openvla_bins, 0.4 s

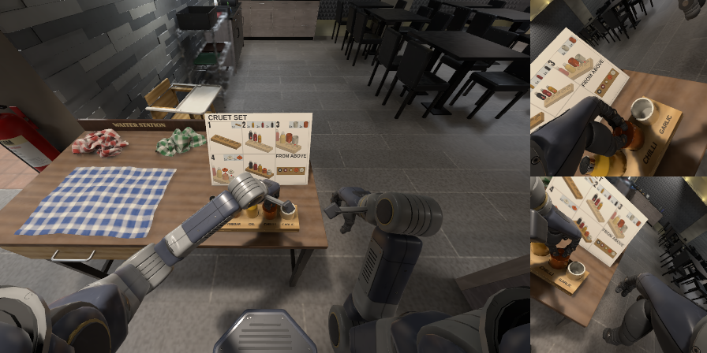R 210 110 536, 0 66 75, 1 -75 66, 68, tips 15 5 124, 24 88 126, 6 89 125, -10 40 66, -22 39 60. L 19 99 669, -1 66 75, -45 67 -59, 7, tips 15 -35 124, 24 -53 126, 6 -61 125, -10 -43 56, -22 -42 51. Base. Head 0 49. Camera 1460, 0 -66 -75

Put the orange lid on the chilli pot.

128 128 128 128 128 128 181 128 128 128 128 128 128 128 128 128 128 128 128 128 128 128 128 128 128 128 128 128 44 128 135 129 128 122 129 128 122 129 128 128 128 128 128 128 128 128 128 128 128
